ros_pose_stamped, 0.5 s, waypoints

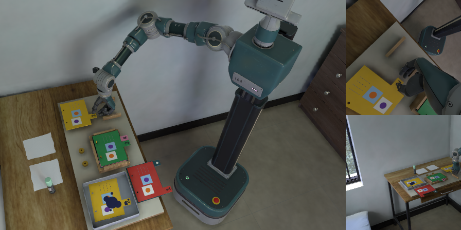R 439 -517 805, 59 -24 -77, -73 27 -63, 22, tips 15 28 124, 24 66 125, 6 65 125, -10 40 66, -21 39 60. Base. Camera 1039 298 2010, -54 -35 -77, -64 76 10
pose: {position: {x: 0.4392, y: -0.5168, z: 0.8049}, orientation: {x: -0.535, y: 0.775, z: -0.280, w: 0.186}}
gripper: {position: 0.0224}
thumb: {thumb_x: 0.0148, thumb_y: 0.0280, thumb_z: 0.1243}
index: {index_x: 0.0239, index_y: 0.0656, index_z: 0.1250}
middle: {middle_x: 0.0061, middle_y: 0.0652, middle_z: 0.1253}
ring: {ring_x: -0.0097, ring_y: 0.0399, ring_z: 0.0659}
little: {little_x: -0.0214, little_y: 0.0387, little_z: 0.0600}
base: {forward: 0.0000, left: 0.0000, turn_left: 0.000}

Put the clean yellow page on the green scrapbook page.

pose: {position: {x: 0.4568, y: -0.5213, z: 0.7960}, orientation: {x: -0.534, y: 0.775, z: -0.279, w: 0.190}}
gripper: {position: 0.0247}
thumb: {thumb_x: 0.0149, thumb_y: 0.0267, thumb_z: 0.1243}
index: {index_x: 0.0239, index_y: 0.0668, index_z: 0.1250}
middle: {middle_x: 0.0061, middle_y: 0.0664, middle_z: 0.1253}
ring: {ring_x: -0.0097, ring_y: 0.0399, ring_z: 0.0658}
little: {little_x: -0.0212, little_y: 0.0386, little_z: 0.0600}
